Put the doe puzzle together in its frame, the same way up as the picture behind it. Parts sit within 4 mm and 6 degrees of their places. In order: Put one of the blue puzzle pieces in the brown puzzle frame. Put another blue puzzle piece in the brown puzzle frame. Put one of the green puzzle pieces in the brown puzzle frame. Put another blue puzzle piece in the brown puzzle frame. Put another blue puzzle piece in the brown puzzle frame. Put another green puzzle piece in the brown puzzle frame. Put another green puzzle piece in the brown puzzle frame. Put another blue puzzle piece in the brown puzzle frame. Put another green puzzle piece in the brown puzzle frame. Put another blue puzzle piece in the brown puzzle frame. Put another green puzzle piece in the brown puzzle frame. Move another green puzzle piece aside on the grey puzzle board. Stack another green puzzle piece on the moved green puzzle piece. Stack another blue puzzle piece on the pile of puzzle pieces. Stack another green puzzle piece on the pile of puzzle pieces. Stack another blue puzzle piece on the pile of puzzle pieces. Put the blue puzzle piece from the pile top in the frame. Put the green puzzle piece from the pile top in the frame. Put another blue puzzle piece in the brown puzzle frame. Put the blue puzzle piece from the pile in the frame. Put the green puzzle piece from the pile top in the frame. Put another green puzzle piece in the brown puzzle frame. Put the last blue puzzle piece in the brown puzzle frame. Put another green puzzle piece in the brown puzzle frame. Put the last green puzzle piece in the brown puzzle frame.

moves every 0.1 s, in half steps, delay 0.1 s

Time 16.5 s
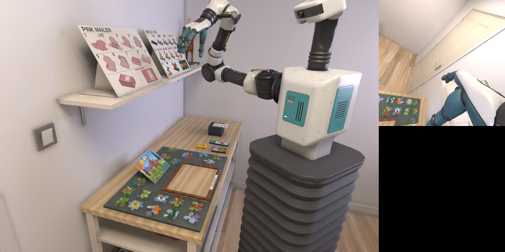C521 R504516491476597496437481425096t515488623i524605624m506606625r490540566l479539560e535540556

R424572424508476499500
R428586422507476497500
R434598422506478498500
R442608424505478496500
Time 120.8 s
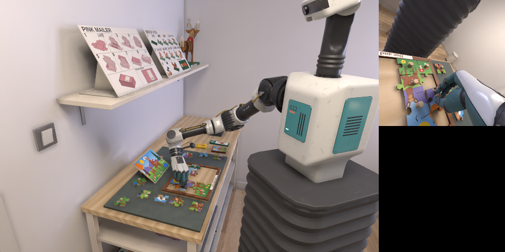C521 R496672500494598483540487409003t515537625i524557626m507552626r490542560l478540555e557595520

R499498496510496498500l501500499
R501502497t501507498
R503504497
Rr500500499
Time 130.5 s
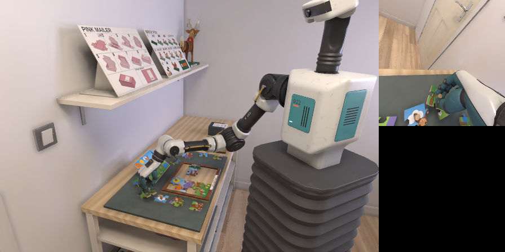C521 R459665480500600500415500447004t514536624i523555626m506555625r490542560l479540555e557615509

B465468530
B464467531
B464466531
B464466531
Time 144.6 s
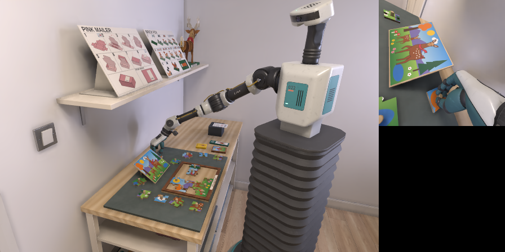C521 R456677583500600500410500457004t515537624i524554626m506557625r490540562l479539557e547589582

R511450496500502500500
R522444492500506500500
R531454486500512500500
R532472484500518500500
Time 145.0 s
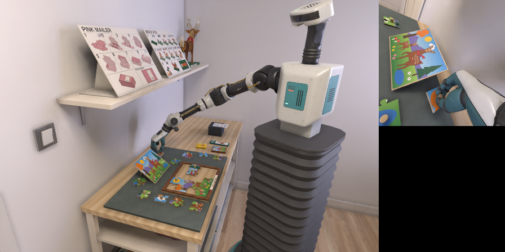C521 R458669582500600500409500459003t515537624i524553625m506557625r490541561l479540555e549581590

R524484485500522500500t500506498m500496498l500500499
R517492487500526500500r500501499
R515490488500528500500
R517492487500532500500m500496499
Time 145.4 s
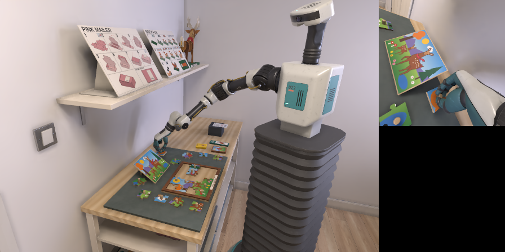C521 R462666580500600501404500473003t515537624i524553625m506557625r490541560l479540555e553574596

R520492486498534501500r500500499
R524494485498540501500t501506498i499497499l500501499
R528494483500548500500
R534494477500564500500
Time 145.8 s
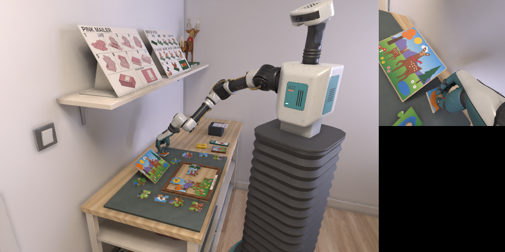C521 R465666578500600500400500493003t515537624i524553625m506557626r490542560l478540554e555573598

R541494466501580502500
R544494458501588502500
R543494450500588500500
R543496433500588500500
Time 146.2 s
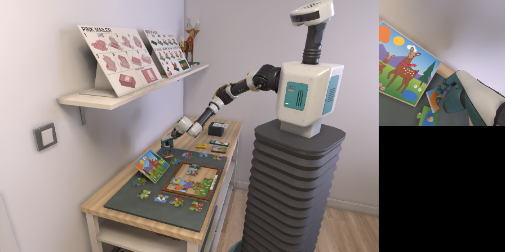C521 R474665572499600500413499549003t516537624i524553625m506557626r490542559l478541554e560581597

R542498414500586500500
R535500395499572498500
R526500386499556498500
R513500380499538498500
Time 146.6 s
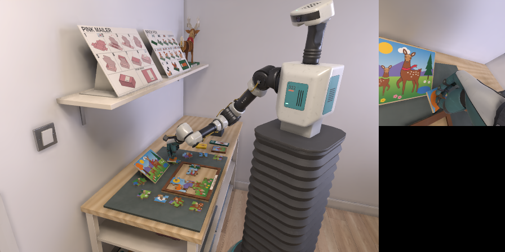C521 R481665555499600500449500586003t516537624i524553625m506557626r490542559l478541554e565607576

R506498380499524498500
R501498382500512500500m500495498
R500498385500508500500
R500498385
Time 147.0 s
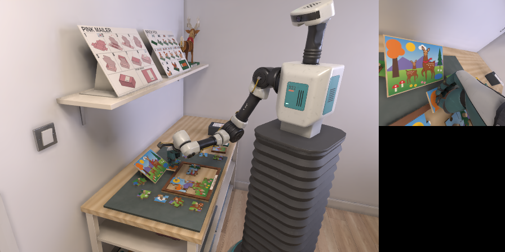C521 R482665532500600500464500593003t516537624i524553625m506557626r490542559l478541554e564620547

R502498386
R509500394
R515504403
R515516432
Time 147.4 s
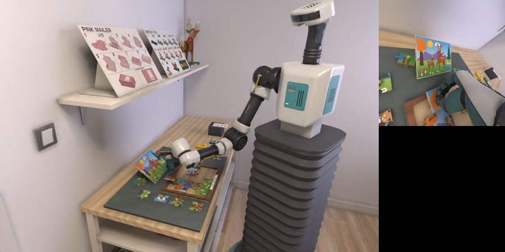C521 R483666510500600500465500594003t516537624i524553625m506556626r490542559l478541554e564621525

R510530464
R505528492
R503516501
R503504501
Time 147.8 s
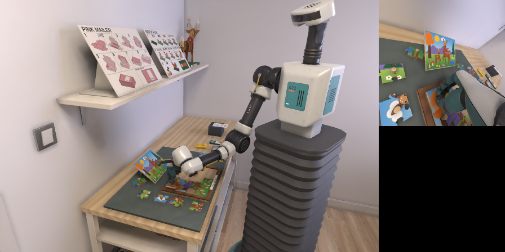C521 R484671503500600500465500594003t516537624i524553625m506556626r490542559l478541554e565621516

hold
hold
R502496499
hold
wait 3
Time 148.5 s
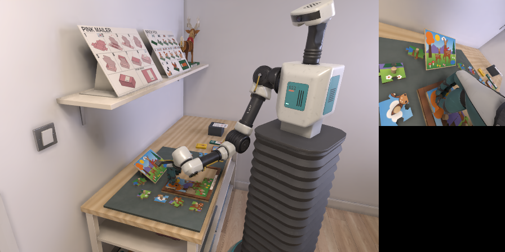C521 R484671503500600500465500594003t516537624i524553625m506556626r490542559l478541554e565621517

hold
R501498502
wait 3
R502496499503500501500
R504496499510500505500
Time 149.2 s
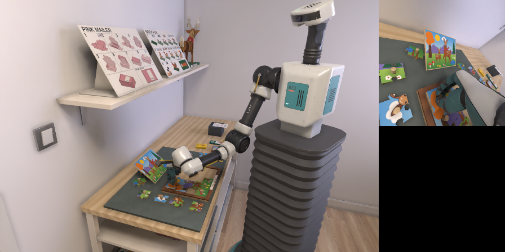C521 R484672503500600500465500594003t516537624i524553625m506556626r490542559l478541554e565621517

R506498493517500506500
R508498493522498509500
R506500493518498508500
R503502497510500505500
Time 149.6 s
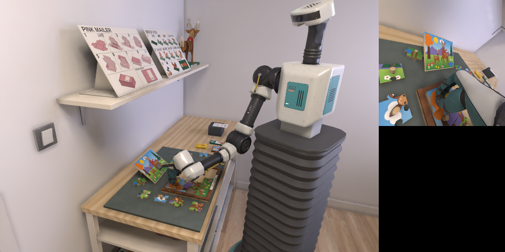C521 R484672503496599510464489593003t516537624i524553625m506556626r490542559l478541554e566620513

hold
R501500502
R503500501
R502500499
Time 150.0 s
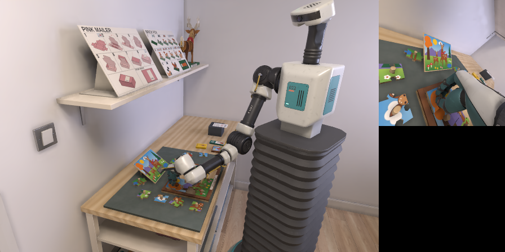C521 R484672503494599514465485592003t516537624i524553625m506556626r490542559l478541554e566620512

R503498497
hold
hold
hold
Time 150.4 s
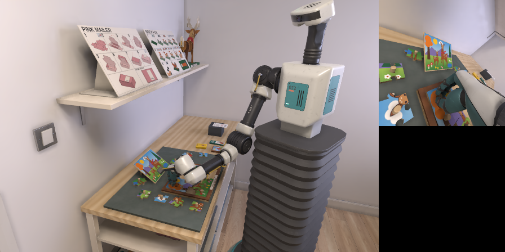C521 R484673503495599514465485592003t516537624i524553625m506556626r490542559l478541554e566620511

R503498501
R502498499500502500500
R502498499497502499500
R500496500494500496500
R499498503493500494500
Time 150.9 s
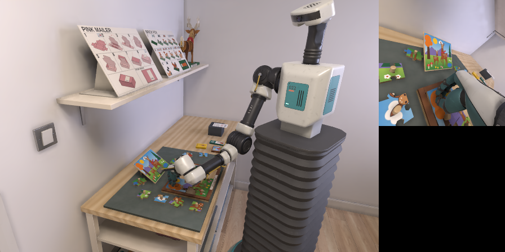C521 R484673503495599514465485593003t516537624i524553625m506556626r490542559l478541554e566620511

R501498502493500494500
hold
R503496501497500497500
hold
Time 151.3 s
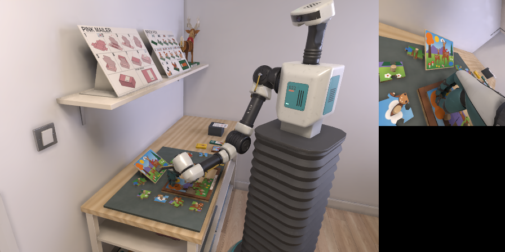C521 R484673503499600510465490593003t516537624i524553625m506556626r490542559l478541554e565620513

R501498502499500498500t502506499i499498500
R498498501499500498500
R498498501497500497500
R499496498
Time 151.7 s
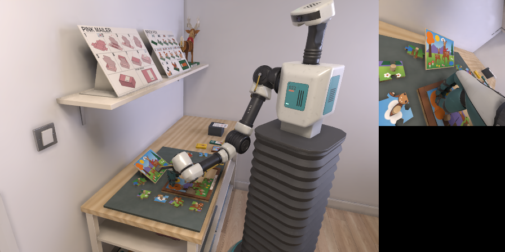C521 R484674503500600509465492593003t516536625i524553626m506556626r490542559l478541554e564620513

R504496499497500499500
R504498499497500499500
R503502501497500497500
R501502504
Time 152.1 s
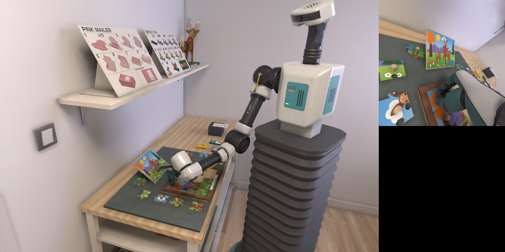C521 R484674503502600507465494593003t517536625i524553626m506556625r490542559l478541554e564619513

R501502502
R502502499t500507498
hold
R502500499
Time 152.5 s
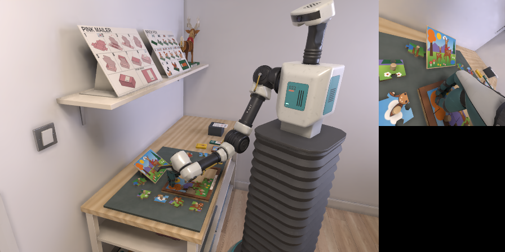C521 R484675504503600506465495593003t516537625i524553626m506556626r490542559l478541554e563619514

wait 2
Rt500504499i500499500m500497499
Rt500501500i500499500m500499500
Rt500498500i500502500m500502500
Rt500496500i500505500m500504500
Rt500492500i500510500m500508500r500500501l500500501
Rt499492499i500513499m500509499r500499503l501498503
Rt499495499i500508499m500505499r500498503l501499504
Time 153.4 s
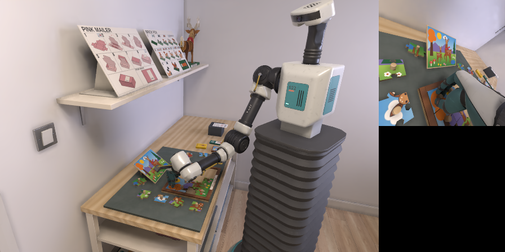C521 R484675504503600506465496593009t516534625i524556626m506559626r490542559l478541554e563619514

Ri500503500m500501500r500498503l501499504
R502490499t499501500r500499503l500500502
R502472499i500499500l500500502
R492458495500494500500
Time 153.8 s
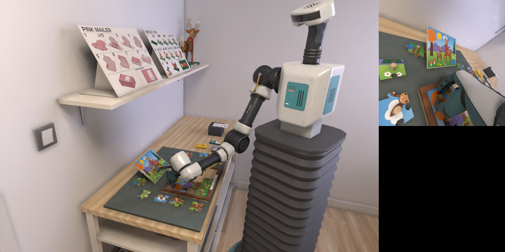C521 R484675503503600506465496593023t515528624i524565626m506565625r490539563l479539558e563619514

R467458487500474500500r500501501
R445472478498450501500r500501501
R433484476496430501500
R433494476494418500500r500500501
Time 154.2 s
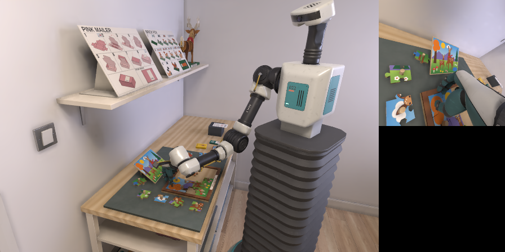C521 R478668501502600506450496587021t515529624i524565625m506565625r490540565l478539559e562619514

R434496478494414500500
R433496476494414500500
R433496474494414500500
R435498475496420500500
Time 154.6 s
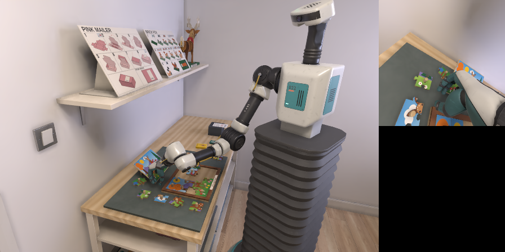C521 R464668496500600502411499546021t515529624i524565625m506565625r490540566l478539559e559618520

R440500477496434501500
R452506481498454501500
R474516488498478501500
R490520495
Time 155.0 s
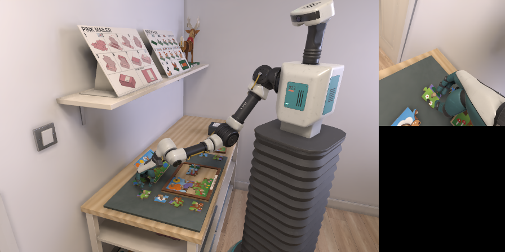C521 R452669492500600500400500503021t515529624i524565625m506565625r490540566l478539559e551614522

hold
hold
hold
hold
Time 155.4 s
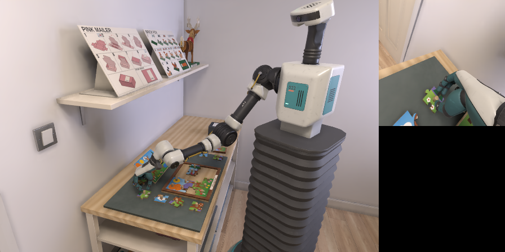C521 R451672491500600500400500500021t515529624i524565625m506565625r490540566l478539559e550613521

hold
R503508501t500504500i500495500m500495500
R504518500
R504520500t500504500i500495500m500494500
R502514499t500504500i500495500m500494500
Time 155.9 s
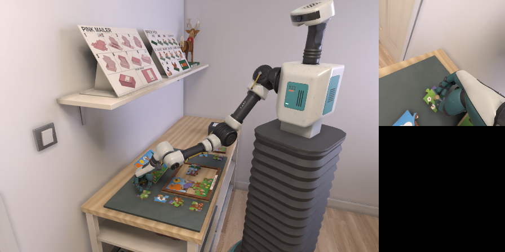C521 R451674491500600500400500500015t515531624i524561625m506561626r490540566l478539559e550613521

R503508501t500504500i500495500m500494500
Rt500504500i500495500m500494500
Rt500502500i500494500m500494500
Rt500502499i499498499m500498499
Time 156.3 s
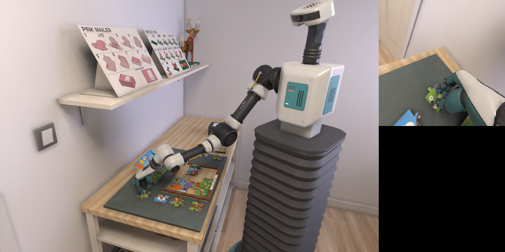C521 R451677491500600500400500500006t515535625i524556626m507555626r490540566l478539559e549613520

Rt501507498i499498499m500498498r500500498l501500498
R502498499r500500497
Rt501508498i499497499m499497498l501500497
R502492499i499496499m499496499r500500497
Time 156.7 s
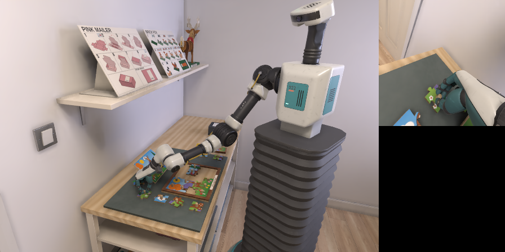C521 R451677491500600500400500500004t515535624i524555626m507554626r490540564l479540558e549613520

R504476500r500500497l500500498
R510456503500498500500
R533442507500496500500t500506498r500501498l500501498
R561442514500492500500
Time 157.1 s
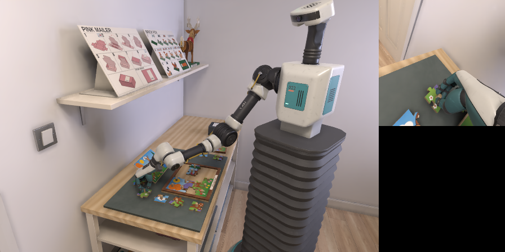C521 R451673491500600500400500499004t515536624i524555626m506553626r490540561l479540555e550614522

R589460520500486500500
R601478524500482500500r500501499l500500499
R608490526502480499500
R605492523500480500500
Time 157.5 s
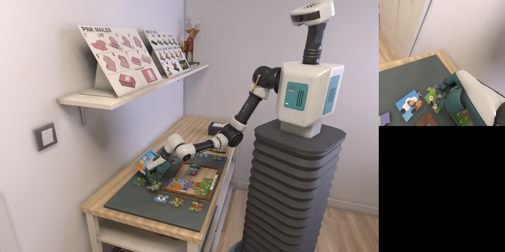C521 R466665495500600500400500491004t515536624i524555626m506553626r490541560l479541554e562621535

R595494520499480498500
R582496519499484498500
R562496513499490498500
R544498509
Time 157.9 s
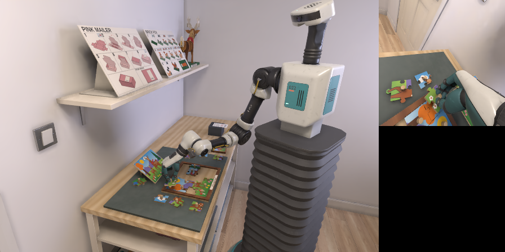C521 R484664499500600500402500479003t515536624i524555626m506553626r490541559l478540553e576624548

R522498502500498500500
hold
hold
hold
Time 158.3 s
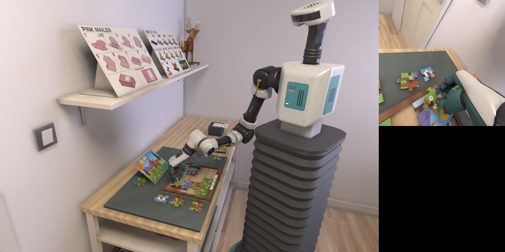C521 R490664501500600500403500477003t515536624i524555626m506553626r490541559l478540553e580624552

hold
hold
R501498497
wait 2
R499498498 B500500496
B500500484
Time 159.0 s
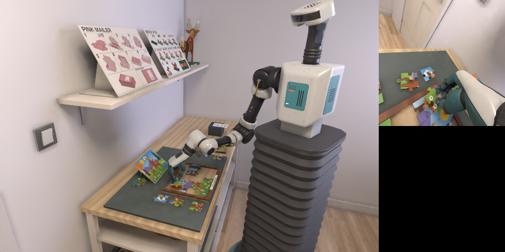C521 R490664501500600500403500477003t515536624i524555626m506553626r490541559l478540553e580624552

B500500467
B501500451
B501500439
Rt499506499i499495498m500498499 B501499432
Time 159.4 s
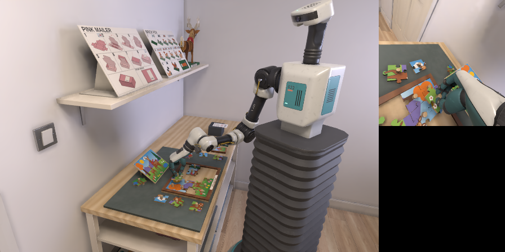C521 R491664515500600500401500487003t515536624i524555626m506553626r490541559l478540553e584624555

B500499429
B501499432
B501500441
B501500453
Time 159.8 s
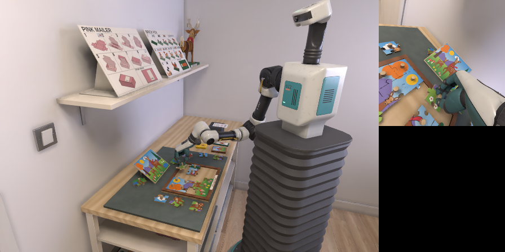C521 R496664542500600500400500507004t514535625i524554625m506553626r490541559l478540553e596624563

B500500470
B500500486
hold
hold
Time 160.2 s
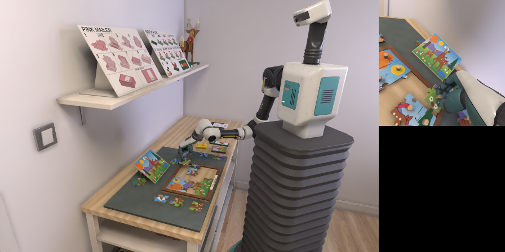C521 R500664551500600500401500515004t514535625i524554625m506553626r490541559l478540553e602624565

R521498494500498500500 B500500500
R548498491500494500500t502507498i499497499
R582502484500486500500
R598504482500480500500
